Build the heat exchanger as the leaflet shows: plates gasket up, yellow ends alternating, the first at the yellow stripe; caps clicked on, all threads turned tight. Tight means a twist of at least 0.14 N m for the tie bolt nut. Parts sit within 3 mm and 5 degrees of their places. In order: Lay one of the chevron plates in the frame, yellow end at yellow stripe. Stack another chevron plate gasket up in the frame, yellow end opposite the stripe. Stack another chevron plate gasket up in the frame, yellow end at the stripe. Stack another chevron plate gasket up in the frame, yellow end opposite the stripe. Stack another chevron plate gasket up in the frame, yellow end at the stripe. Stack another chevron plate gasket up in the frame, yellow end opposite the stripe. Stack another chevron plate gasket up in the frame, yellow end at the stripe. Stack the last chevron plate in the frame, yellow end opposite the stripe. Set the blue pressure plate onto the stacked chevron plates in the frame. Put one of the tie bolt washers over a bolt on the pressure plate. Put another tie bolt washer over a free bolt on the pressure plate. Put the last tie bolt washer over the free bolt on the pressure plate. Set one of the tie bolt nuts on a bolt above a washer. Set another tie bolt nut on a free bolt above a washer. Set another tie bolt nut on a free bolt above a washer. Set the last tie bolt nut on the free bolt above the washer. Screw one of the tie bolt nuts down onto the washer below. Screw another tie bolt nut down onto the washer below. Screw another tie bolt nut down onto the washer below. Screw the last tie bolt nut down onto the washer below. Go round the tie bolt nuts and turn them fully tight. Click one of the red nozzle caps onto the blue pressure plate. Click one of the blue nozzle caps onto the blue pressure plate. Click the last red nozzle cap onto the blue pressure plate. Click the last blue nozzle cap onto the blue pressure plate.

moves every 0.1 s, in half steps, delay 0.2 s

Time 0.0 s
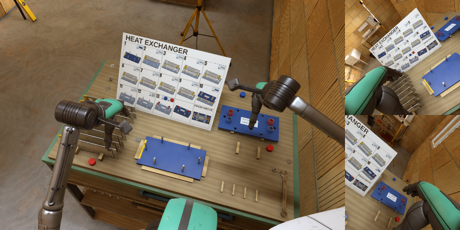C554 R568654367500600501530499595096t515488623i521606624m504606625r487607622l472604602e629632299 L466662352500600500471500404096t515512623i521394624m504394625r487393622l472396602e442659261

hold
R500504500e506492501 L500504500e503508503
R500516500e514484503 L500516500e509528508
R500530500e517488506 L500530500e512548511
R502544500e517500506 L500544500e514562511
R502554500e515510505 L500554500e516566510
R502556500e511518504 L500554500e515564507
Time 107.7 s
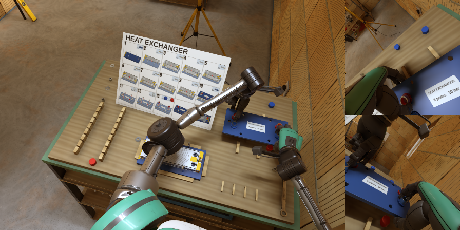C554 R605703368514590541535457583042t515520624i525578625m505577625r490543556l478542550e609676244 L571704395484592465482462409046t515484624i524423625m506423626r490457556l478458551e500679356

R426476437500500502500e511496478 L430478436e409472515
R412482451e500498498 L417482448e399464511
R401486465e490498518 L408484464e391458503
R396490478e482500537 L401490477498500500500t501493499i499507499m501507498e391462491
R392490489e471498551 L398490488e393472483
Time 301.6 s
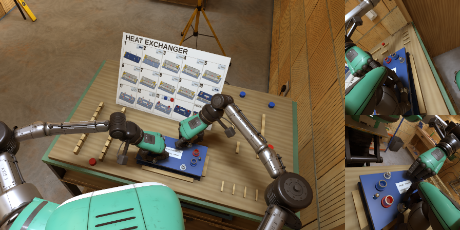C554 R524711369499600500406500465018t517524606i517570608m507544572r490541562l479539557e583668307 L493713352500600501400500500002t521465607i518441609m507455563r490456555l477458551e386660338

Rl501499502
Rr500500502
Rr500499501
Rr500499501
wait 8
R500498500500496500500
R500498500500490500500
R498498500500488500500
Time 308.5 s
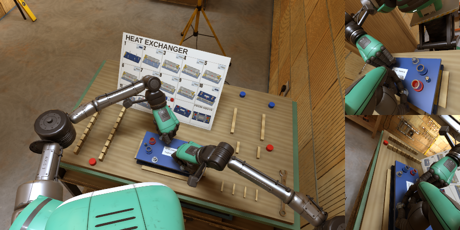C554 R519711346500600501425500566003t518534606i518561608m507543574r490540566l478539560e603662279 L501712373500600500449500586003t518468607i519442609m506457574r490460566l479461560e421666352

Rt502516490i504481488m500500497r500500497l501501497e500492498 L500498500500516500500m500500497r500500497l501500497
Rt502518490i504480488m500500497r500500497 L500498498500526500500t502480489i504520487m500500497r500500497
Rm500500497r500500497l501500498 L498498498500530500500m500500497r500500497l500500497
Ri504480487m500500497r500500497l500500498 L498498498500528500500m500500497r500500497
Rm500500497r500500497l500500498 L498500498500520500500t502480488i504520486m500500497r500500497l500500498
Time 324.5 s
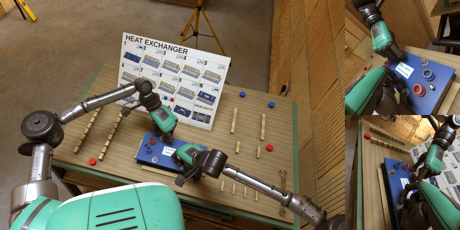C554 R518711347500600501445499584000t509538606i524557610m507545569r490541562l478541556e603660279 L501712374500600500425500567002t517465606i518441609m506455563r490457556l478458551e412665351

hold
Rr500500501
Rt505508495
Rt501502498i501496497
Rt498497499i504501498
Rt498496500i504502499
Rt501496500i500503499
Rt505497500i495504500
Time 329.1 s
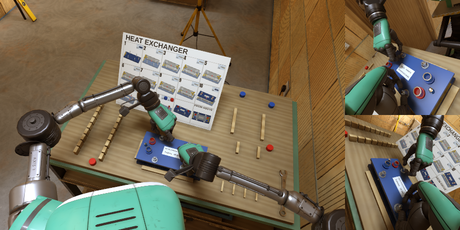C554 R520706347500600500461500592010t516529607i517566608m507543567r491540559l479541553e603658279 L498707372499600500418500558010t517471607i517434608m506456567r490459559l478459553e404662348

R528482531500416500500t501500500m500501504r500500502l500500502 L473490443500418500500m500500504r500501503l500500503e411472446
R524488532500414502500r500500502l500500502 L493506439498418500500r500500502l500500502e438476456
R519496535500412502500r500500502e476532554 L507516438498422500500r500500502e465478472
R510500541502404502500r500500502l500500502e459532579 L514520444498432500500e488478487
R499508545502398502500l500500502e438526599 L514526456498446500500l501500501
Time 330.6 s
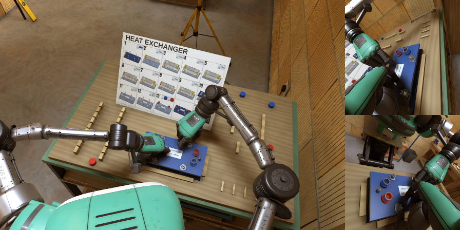C554 R524710369499600500420499440010t517529607i518565608m507544574r490540566l479539560e575667313 L494712351499600500408499462010t517471607i517435608m506457574r490460566l479461560e386655338

R500502500
hold
hold
hold
R500498500500508498500t500504500i500496500 L498498502500514498500t500496500i500504500
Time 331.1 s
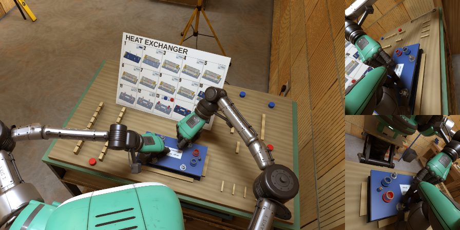C554 R524711369499600500420499440010t517529607i518565608m507544574r490540566l479539560e575668313 L493712351499600500408499462010t517471607i517435608m506457574r490460566l479461560e386655337

R500498500502516498500t500505500i500495500 L497498503502528498500t500495500i501505500
R500498500502516500500i501495500 L498498502502524500500i501505500
R500500498500512500500i501495500 L500500500500514500500i501506500
R500500498500508500500i501495500 L500500498498508500500t500499500i500505500
Rt500501500i499500500 Lt500499500i500500499
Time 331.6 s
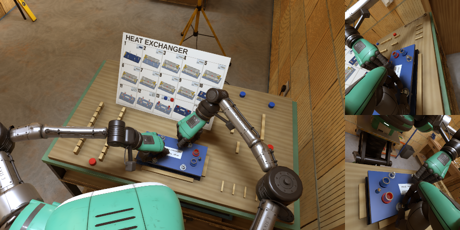C554 R524710369500600501415500448003t517534607i518561608m507544574r490540566l479539560e578668311 L493712351499600501403500475003t517466607i518439608m506457574r490460566l479461560e385656337

R502500500500504500500t501504496i501494496m500500499r500500499l500500499 L498500500500504500500t501496497i501507496m500500499r500500499l500500499
R502500500500508500500t502512492i503487491m500500497r500500497l501500497 L500500500500508500500t502488493i503514491m500500497r500500497l500500497
R500500500500518500500t502517489i504481487 L500500500500520500500t502483489i504520487
R500500498500528500500m500500497r500500497l501501497 L500500498500530500500m500500497r500500497l501500497
R502500498500534500500t502517490i500480487m500500497r500500497l501500497 L500500498502536500500t501482489i504521486m500500497r500500497l501499497
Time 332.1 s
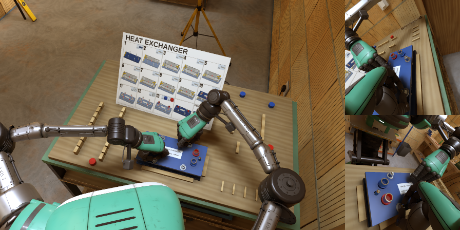C554 R524711369500600501412501453001t518535605i520559608m507544573r490540565l479539559e579668310 L493712351500600501402500480001t518465606i518441608m506457573r490460565l479461559e385657337

R500500500500534500500m500500497l500500498e527494477 L503500497500536500500m500500497e509504508
R500500502500524500500t505518490m500500497r500500497l500500498 L501500496500524500500m500500497r500500497l500499498
Rm500500497r500500497l500500498 Lm500500497r500499497l500500498
L501502496500504500500
Rm500500497r499501498l500501498 Lm500500497r500499498l500499498
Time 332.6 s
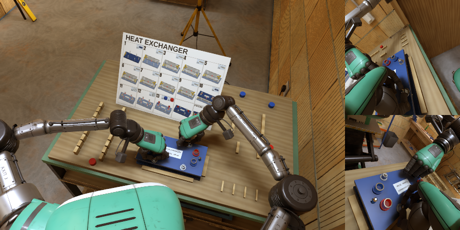C554 R524710369500600500403500477001t515535606i519559608m507544567r491540560l479540554e585667305 L493712352500600501400500507001t520465606i518441609m507457567r490460560l479460554e386658338

hold
L501502496500502500500
R502502502500508500500t506518489m500501498r500501499l500501499 L500502498500508500500m500499498r500499499l500499499
R502502502502514500500 L500502498500516500500
R502500502502512500500
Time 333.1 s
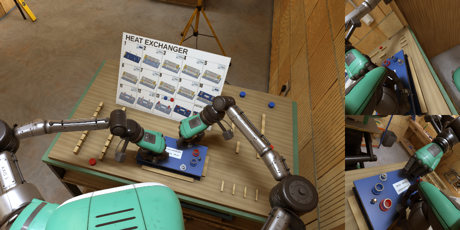C554 R524710369500600500403500477001t515535606i519558609m507544564r490541557l479541552e585667305 L494712352500600501400500508001t520465606i518441609m507457564r490459558l478459552e387658339

R502500502500506500500r500501499 Lt499482488m500499500r499499499
hold
hold
R502502502500508500500 L501502496500506502500
R502502502500514500500 L501502496500508502500
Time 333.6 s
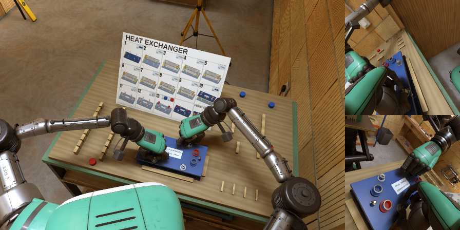C554 R524710369500600500401500483002t515535606i519559609m507545563r490542556l478541551e586667304 L494712352501600501401500514002t520465606i518441609m507455563r490458556l478458551e387659339

R502502502502516500500t507519489i504480485r500501499 L501502496500510502500
R502502502502516500500 L499502496500510500500
R502502502500516500500 L499502496500510500500
R502502502500516500500 L499502496500510500500
R502502500500516498500 L499502496500510502500
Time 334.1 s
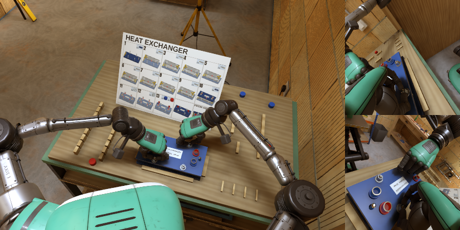C554 R524710369500600501400500494002t516535606i518559608m507545563r490543556l478541551e589667302 L494712352500600501402500521002t520465606i518441609m507455563r490458556l478458551e388660340

R502502498500514498500 L501502496500508502500
R500502498500510500500 L499504496500506500500
hold
Lt498482488i505521484r500499499
hold
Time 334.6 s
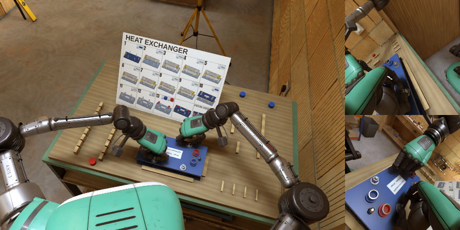C554 R524710370500600501400500504002t516534606i518558608m507545563r490543556l478541551e590667300 L494712352500600501403500526002t520465606i518441609m507455563r490458556l478458551e389660340

Rt505515492i503485490 Lt499486492i504517489
R502502498500496500500t502505498i501494497 L499502496500498502500t499495498i501506497r500501500
R502502498500492500500t500499500i500501500 L499502494500494502500t500501500i500499500
R500502498500486500500t499498500 L499502494500488500500
R500502498500480500500t500497501i500502500 L499502496500478500500t501503500i500498500
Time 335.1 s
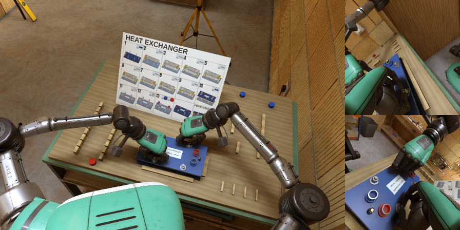C554 R524710370500600501400500503002t517534606i519559608m507545563r490543556l478541551e590667300 L494712352500600501403500525002t520465606i518441609m507455563r490458556l478458551e389660340

R500500500500460500500t500497501i500502500e472498527 L498502500500452500500t501503501i500498500e484480486
R500500500500446500500t500495500i499506500m500499502r500499501l500499501 L498500502500428500500t500506501i499494499m500501502r500500502l500501501
R498498500500460500500t501497499i499506499m500499506r500499502l501498503 L498498500500414500500t498503500m500501505r500500504
R498500500500484500500t501498500i499504499m500498507r500498506l500498505 L498498498498412500500i500497499m500502507r500501507l501502505
Ri500500499m500499507r500499504 L500498498498410500500m500501507l501501503
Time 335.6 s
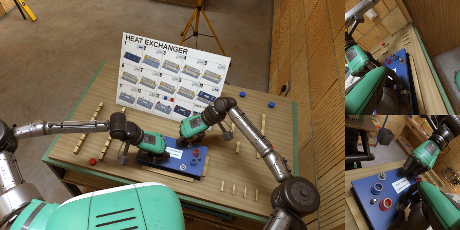C554 R524711369500600501404500472009t516530606i518564608m507544564r490542556l478541551e584668306 L493712351499600501401499484010t520471607i518436608m507456564r490458557l478459552e385655337

Ri500499500m499500506r500497504l500500502 L500500498500410500500m500500506r500500504l501502504e537476520
Rr500498503l501500502 L500498498500410500500t499500500r500500502l501502503
Rr500499503 L498498498500416500500r500500502
Rr500500502 L500498498502446502500m500500501l500500502
Rr500500502l500500502 L500500500502478502500r500500501
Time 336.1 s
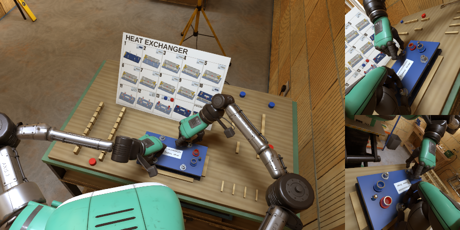C554 R524711370500600501405500469011t517529607i517566608m506543573r490539563l479539557e583668307 L493712351500600500443500418011t518471607i518435608m507457573r490459564l479462557e395651342

R500498500r500500502 Lr500501501
Rr500501501l500500502 Ll500499501
Rm500500501r500501501
hold
hold
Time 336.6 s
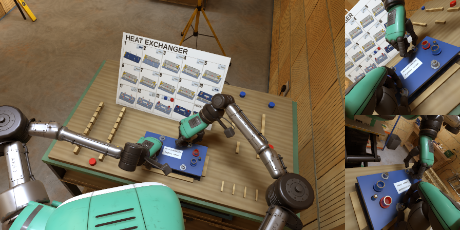C554 R524711370500600501405500469011t517529607i517566608m506543573r490539565l479539559e583668307 L493712351499600501458500409010t517471607i518435608m507457574r490460566l479461559e398650344

L500500498
L500500498
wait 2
R500500498t500505500i500495500 L500500502t500495500i500505500
R500500498500502500500 L498500502500502500500
R500500498500504500500i500495500 Li500505500
R498500500500504500500i500495500 L498500500500504500500i501505500
R498500500500504500500t500501500i500495500 Lt500499500i501505500
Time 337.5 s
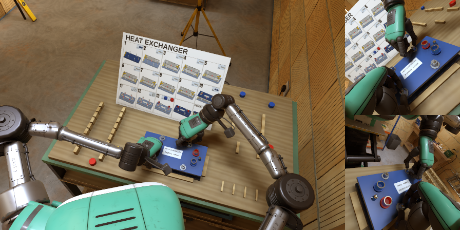C554 R524711369500600501405500470005t517533607i518562608m506543574r490540566l479539560e584668306 L493712351499600500457500410004t517467607i518439608m507457574r490460566l478461559e397650343

R500500500500504498500t500501500i500497500 L500498500500504500500t500498500i500500499
R502500500500504498500t501501498i501496498 L500498500500504500500t501496497i501507496m500500499r500500499l500500499
R502500500500508500500t501509494i502489493m500500498r500500498l500500498 L500500500500508500500t502488492i503514491m500500497r500500497l501500497
R500500500500518500500t502516490i504483488m500500497r500500497l501500497 L500500500500518500500t502482488i504519488
R502500500500528500500t502517490i504482487m500500497 L500500498502530500500t502483489m500500497r500500497l501499497e474500488
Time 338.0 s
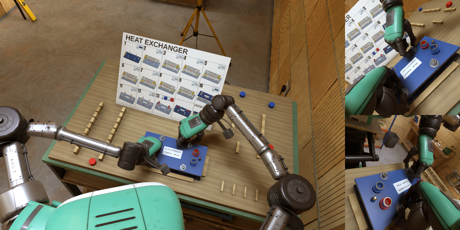C554 R524711369500600501404501474002t518534606i518559608m506543574r490540566l479539560e584668306 L492712351499600500454500411001t518465606i518441608m507457573r490460565l478461559e396651343

R502498498500532500500t502519490i504480487m500500497r500500497l501501497e523494478 L500498498502534498500t501481489i504519488m500500497r500500497l501500498
R502498500500532500500m500500497r500500497 L502498498500534498500m500500497l500500498
R500500500500520500500m500500497l500500498 L502500498500522500500i504520487m500500497r500500497l500500498
Rt504519488m500500497r500500497l500500498 Lt500481488m500500497l500500498
Li505520486m500500497r500499497l500499498
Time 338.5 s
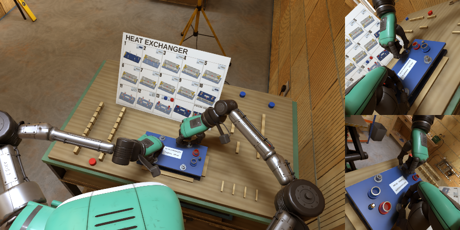C554 R524711369501600500400501495001t516535606i519558609m506543570r491540562l479540555e588667302 L492712351500600501434501425001t520465606i518442608m507457569r490460561l479461555e391651340

Ri504480485m500500497r500501497l500501498
Lm500499497r500499498l500499498
R502502498500502500500m500500497r499501498l500501498 L502500498498504500500
R502502498500504500500
R502502500500506500500m500501498r499501499l500501499 L503502497500504500500m500499499r500499499l500499499
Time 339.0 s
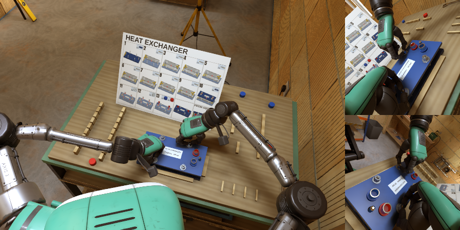C554 R524710369500600501400500499001t516535606i518559609m506543565r490541557l479541552e589667301 L492712351500600501431501427001t520465606i518442609m507456563r490459557l478459551e390651340

L503502497500504502500
R502502500500504500500 L503502497500506502500
R502502500500504500500m500501500r500502499 L503502497500506500500r499498499
R502502500500506500500
L503502497500504500500
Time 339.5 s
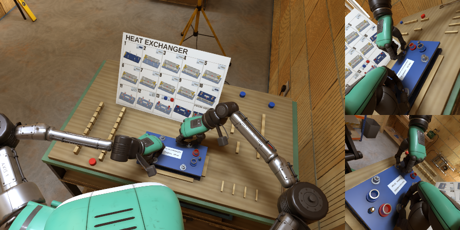C554 R524710369500600500400500502002t516535606i518558609m506544563r490542556l478542551e590667300 L492712352499600501429500430002t520465606i518441609m507455563r490458556l478458551e389652339

R502502500500504500500 L503502497500506502500
R502502498502504500500
R502502498502504500500 L503502497500504500500
Rt506519489
hold
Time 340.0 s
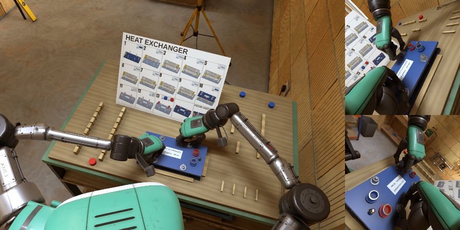C554 R524710369500600501400500505002t515535606i518558609m506545563r490543556l478542551e591667299 L492712352499600501427500432002t520465606i518441609m507455563r490457556l478458551e389652339

Lt499482488i505521485
hold
R502502500500502500500
R502502498500504500500 L503502497500504502500
R502502498500506500500 L503502497500506502500
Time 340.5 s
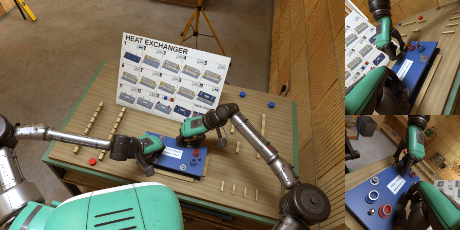C554 R524710369500600501400500506002t516535606i518558609m506545563r490543556l478542551e591667299 L492712352500600501427501432002t520465606i518442609m507455563r490457556l478458551e389652339

R502502498500506500500 L503502497500506500500
R502502498500506500500 L503502497498506500500
L503502497500506500500
R502502498500504500500 L503502497500506500500
R502502498500506500500 L503502497500506500500
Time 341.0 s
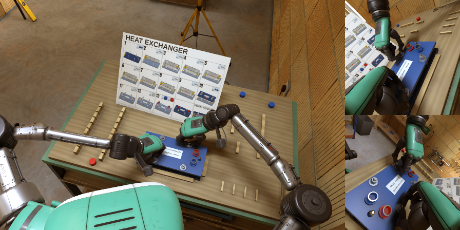C554 R524710369500600501400500510002t516535606i518558609m506545563r490543556l478542551e591667299 L493712352500600501424500435002t520465606i518442609m507455563r490457556l478458551e388652339

R502502498500506500500 L503502497500506502500
R502502498500506500500 L503502497500506502500t498482488
R502502498500506500500 L503502497500506500500
L503502497500506500500
R500502498500504500500 L503502497500506500500
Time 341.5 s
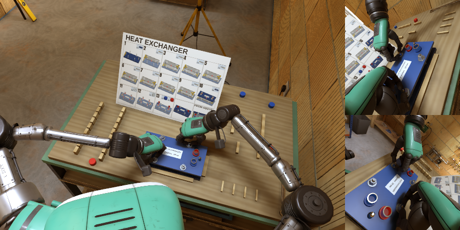C554 R524710369500600501401500514002t516535606i518558609m506545563r490543556l478542551e592667298 L493712352499600501421500438002t520465606i518442608m507455563r490457556l478458551e388653338

R500502498500506500500
R500502498500506500500 L503502497498506500500
R500502498500506500500
L503500495500506502500
R500502498500504500500 L503500495500506502500
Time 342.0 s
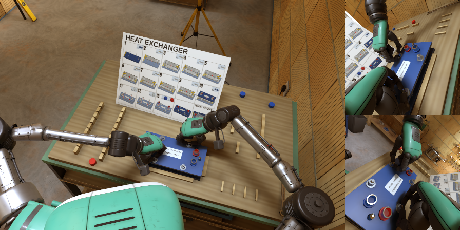C554 R524710369500600501402500518002t515534606i518558609m506545563r490543556l478542551e592667297 L493712352500600501419501441002t519465606i518442608m507455563r490457556l478458551e387653338

R500502498500506500500 L503502495500506500500
R500502498500506500500 L503502495500506500500
R500502498500506500500 L503502495500506500500
Rt507519489e503492497 L503502495500506500500
R500502498500504500500 L503502495500506500500
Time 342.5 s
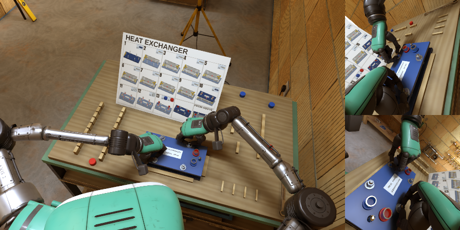C554 R524710370500600501402500522002t515534606i518558609m506545563r490543556l478542551e593667297 L493712352500600501417500444002t518465606i518442609m507455563r490457556l478458551e387653338

R500502498500506500500
R501502496
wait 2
L503502495500502502500
hold
Lt499482489i505521484
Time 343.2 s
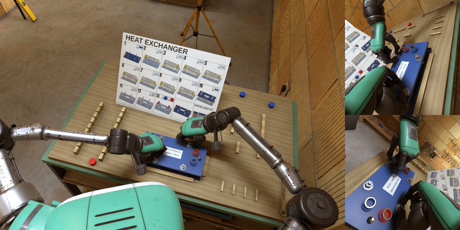C554 R524710370500600501403500525002t516534606i518558608m506545563r490543556l478542551e593665296 L493712352500600501415501447002t518465606i518442609m507455563r490457556l478458551e386653338

L501502494500504500500
R501502496500502500500
hold
hold
hold
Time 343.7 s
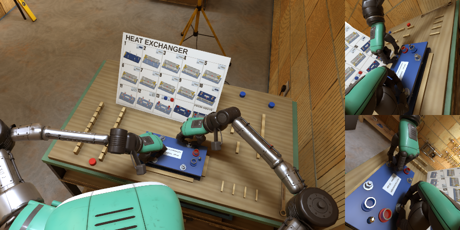C554 R524710370500600501403500525002t516534606i518558608m506545563r490543556l478542551e593665296 L493712352500600501415500448002t517465606i518442608m507455563r490457556l478458551e386654337

R501502496500502500500
hold
hold
L503502495498502500500
R501502496500502500500
Rt508520489 L501502494500502502500
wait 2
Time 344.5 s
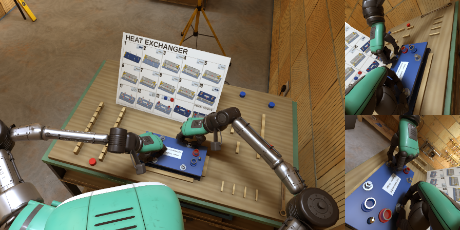C554 R524710370500600501404500527002t516534606i518558608m506545563r490543556l478542551e594665296 L493712352500600501414500448002t516465606i518442608m507455563r490457556l478458551e386654337

R501502494 L501502494500502500500
hold
hold
L500498498500500500500
hold
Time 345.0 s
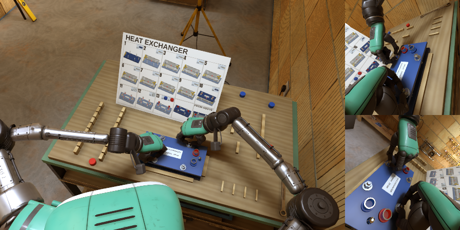C554 R524710370500600501404500527002t517534606i518558608m506545563r490543556l478542551e594665296 L493712352500600501414500449002t516465606i518442608m507455563r490457556l478458551e386654337

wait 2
R501502494500496500500t506517491i504483488 Lt501484492i504518487
R501502496500492500500t503507497i502492496 Lt500493497i502508495
R501502496500488500500t500499500i500500501 L501498494t500501500i500499500
R501502496500478500500i500501500 L504494493
R501502496500452500500t499498501i499502500 L506484493500500500500t500503500i499498500
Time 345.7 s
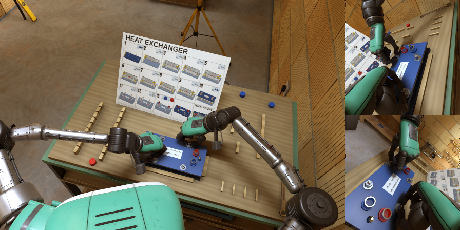C554 R524710370500600501402500522002t517534607i519558609m506545563r490543556l478542551e593666297 L493712352500600501414500449002t516465606i518442609m507455563r490457556l478458551e386654337

R501500496500430502500t500497500i500502499 L509474496502496500500t502497499i501505498m500502512r500503510l501503509
R498498500500448502500t500494501i499505499m500500501 L521472496505484497500t502493497i501507496m500502509r500503508l501502507
R498500502500478500500t500497500i499506499m500499505r500499502l500500503 L536478495506472493500t502492497i502507496m500501506r500501505l501501505
Ri500504499m500498507r500498506l500499504 L551492490510462492500t500498501i500503501m499499503r500500503l500500503
Rt501500499i500501500m500499508r500499504l501497504 L562506489512456490500i500502502
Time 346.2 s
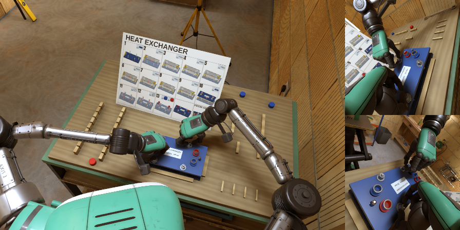C554 R524711370500600501401500483011t517529607i517565608m506544564r490543556l478542552e586668304 L497707351502600504420504440000t518461604i519447605m507457571r490460563l479460557e390651340

R500498498i500499500m500500506r500499506l501498504 L562518489512456490500t500500502i500502502e604486541
Rr500499505l500500503 L555524491510460490500t500497500
Rm500500502l500500503 L536524493508472493500t500496500m500500501
L521522496505484495500t501496497i501505497l500500499
Rm500500501r500500501 L509514498503492497500t501493496i501508495m500500497r500500497l501500497
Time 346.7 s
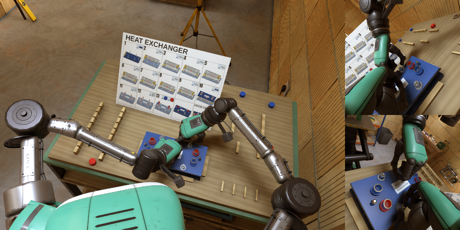C554 R524711369500600501401500483010t517529606i517565608m506543573r490540565l478540558e586668304 L511711348507599514446516417000t518460607i519448608m506456574r490460566l478461560e414649349

Rl501500501 Lt500498498i500503498
L498502500t500498499m500500497r500500497
Lm500500497r500500497l500500498
L500500500t500498499m500500497r500499498
Lr500499498l500499498
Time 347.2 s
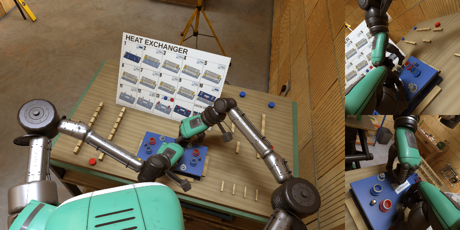C554 R524711369500600501401500483010t517529606i517565608m506543574r490540566l479539559e586668304 L512713348508598516449518416000t517460606i519449607m506456570r490460562l479461556e416650350

Lt500499499r500499499
Li500501499
L500502500
L500508500
L500514500
L498514500
L498518500t501496499i501505498l500500501
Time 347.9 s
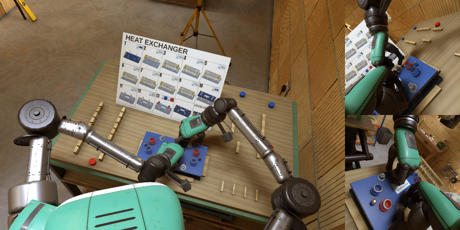C554 R524711369500600501401500483010t517529606i517565608m506543574r490540566l479539559e586668304 L512713348508598516449518416000t517461606i519449607m506456568r490459560l479460555e417650350

L500522500500500502500t502489494i503511493
L500526500t503482490i504517488m500500498r500499499l500500499
L500528502i504518488m500500497r500499498l500499498
L500528502t504482490r500499497
L500530502m500500497l501499498
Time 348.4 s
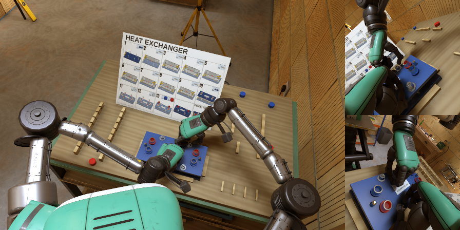C554 R524710369500600501401500483010t517529606i517565608m506543574r490540566l479539559e586668304 L512714348509598516449518416000t517459603i519449606m506456567r490458560l478460554e417652350

Lm500499498r500499498l500499498
Lm500499498r500499498
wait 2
R503500503498502500500t500505500i501495500
R503502503498504500500
R503502503500504500500i501495500
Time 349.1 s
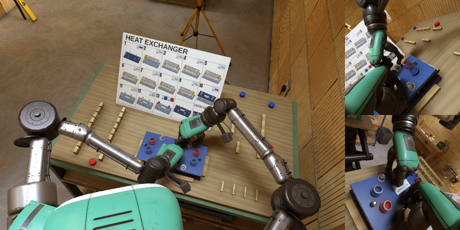C554 R524710369500600501401500483010t517529606i517565608m506543574r490540566l479539559e586668304 L512714348509598516449518416000t517459603i519449606m506455563r490457556l478458551e417652350

R503502503500504500500i500495500
Rt500496500i500495500
R503502503500504500500t500496500i500495500
R503502505500504500500t501502498i501496497
R503502505500508500500t501512495i502490493m500500498r500500498l500500498e505492497
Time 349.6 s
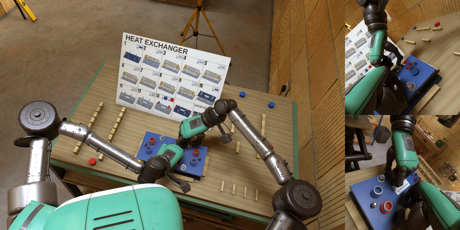C554 R524710369500600501401500486004t517532606i518558609m506543574r490540566l479539559e587668303 L512714348509598516449518416000t517459603i519449606m506455563r490457556l478458551e417652350

R503502505500516500500t502519491i504484488m500500497r500500497e510490490
R505500503500524502500t502519490i504482487m500500497l501500497
R505502505500528502500t503520489i505481487m500500497r500500497
R503502505500528500500i504480486m500500497r500500497l501500498
R503502505500526500500m500500497l500500498
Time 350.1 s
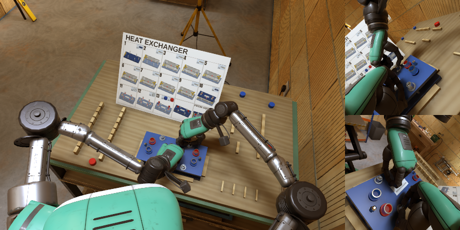C554 R524710368500600501400500500001t517534606i518558608m506543571r490540563l479539557e590667300 L512714348509598516449518416000t517459603i519449606m506455563r490457556l478458551e417652350

R503502505498522500500m500500497r500500497l500500498
R503504505498518500500
R503504505500514500500i504480485m500500497r500501497l500501498
hold
R503504505500504500500
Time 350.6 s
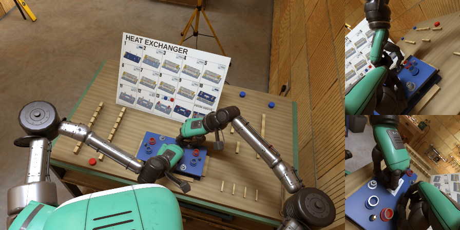C554 R524710368501600501402501518001t515534606i519558609m506543567r490540560l479539554e592666297 L512714348509598516449518416000t517459603i519449606m506455563r490457556l478458551e417652350

Ri504480486m500501498r499501498l500501498
hold
R505504507t505515492i503484490r500501499l500500499
R506506511498496502500t502505497i501494497m500499501r500500501l500500501
R509508516498492502500t500499500i499500500
